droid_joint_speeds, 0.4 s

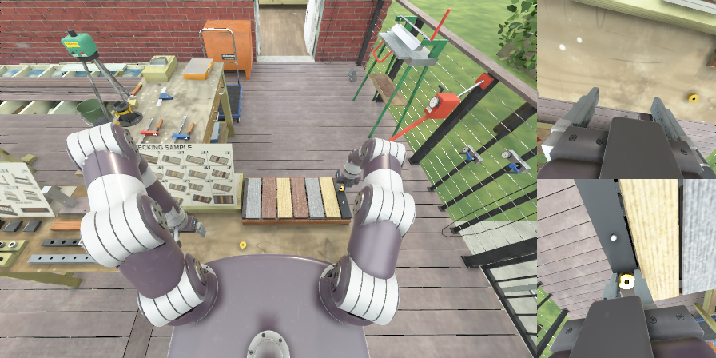R joints 20 62 19 63 0 35 164, 523 -356 79, 0 0 -100, 8 100 0, 27. L joints 30 30 36 118 -3 -5 -26, 285 314 115, 1 0 -100, 1 -100 0, 94. Torso joints 857. Base. Head 0 55. Camera 16 0 882, 57 0 -82, 0 -100 0

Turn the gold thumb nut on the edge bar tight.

[0.00, 0.02, -0.01, -0.02, -0.01, 0.03, 0.02, 0.61, 0.00, 0.00, 0.00, 0.00, 0.00, 0.00, 0.00, 0.00, 0.000, 0.000, 0.000, 0.000, 0.00, 0.00]
